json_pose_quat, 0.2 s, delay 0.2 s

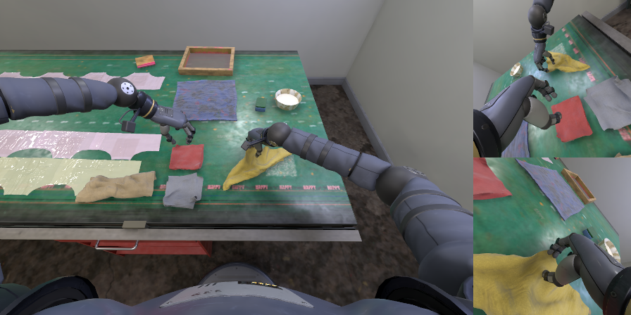R 599 -72 873, 0 0 -100, 92 39 0, 36, tips 15 21 125, 24 72 126, 7 73 126, -10 40 66, -22 39 59. L 549 192 993, 0 0 -100, -17 98 0, 32, tips 15 -23 124, 24 -70 125, 6 -70 125, -10 -40 66, -21 -39 60. Base. Head 0 55. Camera 122 0 1499, 57 0 -82, 0 -100 0
{"right": {"position": [0.599, -0.072, 0.873], "rotation": [0.000, 0.553, 0.833, 0.001], "gripper": 0.036, "thumb": [0.015, 0.021, 0.125], "index": [0.024, 0.072, 0.126], "middle": [0.007, 0.073, 0.126], "ring": [-0.010, 0.040, 0.066], "little": [-0.022, 0.039, 0.059]}, "left": {"position": [0.549, 0.192, 0.993], "rotation": [0.002, -0.087, 0.996, 0.001], "gripper": 0.032, "thumb": [0.015, -0.023, 0.124], "index": [0.024, -0.070, 0.125], "middle": [0.006, -0.070, 0.125], "ring": [-0.010, -0.040, 0.066], "little": [-0.021, -0.039, 0.060]}, "base": [0.000, 0.000, 0.000], "head": [0.001, 0.960]}

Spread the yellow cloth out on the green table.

{"right": {"position": [0.600, -0.072, 0.868], "rotation": [0.003, 0.560, 0.829, -0.002], "index": [0.024, 0.073, 0.126], "middle": [0.007, 0.073, 0.125], "little": [-0.021, 0.040, 0.060]}, "left": {"ring": [-0.010, -0.040, 0.065]}}
